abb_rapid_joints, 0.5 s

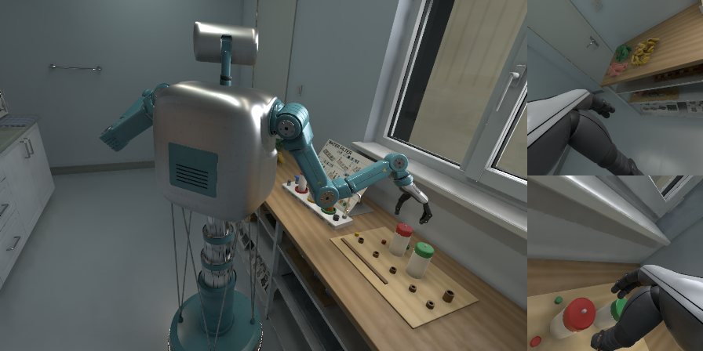R joints 17 22 58 97 -23 -93 31, 238 -696 201, 0 1 -100, -16 -99 -1, 71, tips 15 4 125, 24 90 125, 6 90 125. L joints -22 47 46 124 62 -83 1, 329 482 281, 0 0 -100, -100 0 0, 96, tips 15 12 123, 21 -106 124, 4 -106 125. Torso joints 428. Base. Camera -800 -471 741, 85 31 -43, 38 -92 8
T_ROB_R: MoveAbsJ [17.0,21.7,57.8,97.4,-23.0,-92.7,31.2], vmax, fine, tool0;
T_ROB_R: g_MoveTo 70.8;
T_ROB_R: Set_thumb [14.9,4.0,124.5];
T_ROB_R: Set_index [23.6,89.7,125.4];
T_ROB_R: Set_middle [6.4,89.8,125.5];
T_ROB_L: MoveAbsJ [-21.9,47.2,45.9,124.5,61.7,-83.2,0.8], vmax, fine, tool0;
T_ROB_L: g_MoveTo 96.0;
T_ROB_L: Set_thumb [15.1,12.0,123.1];
T_ROB_L: Set_index [21.2,-105.6,124.2];
T_ROB_L: Set_middle [4.1,-106.2,125.3];
Set_torso [428.1];
Set_base [0.0,0.0,0.0];

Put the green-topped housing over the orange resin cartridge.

T_ROB_R: MoveAbsJ [9.3,28.1,70.1,86.3,-10.5,-80.7,20.8], vmax, fine, tool0;
T_ROB_R: g_MoveTo 71.1;
T_ROB_R: Set_thumb [14.8,4.1,124.8];
T_ROB_R: Set_index [23.6,89.9,125.4];
T_ROB_R: Set_middle [7.0,89.7,125.4];
T_ROB_L: MoveAbsJ [-21.9,47.2,45.7,124.4,61.6,-83.1,0.7], vmax, fine, tool0;
Set_torso [429.0];
Set_base [-0.1,-0.1,0.0];
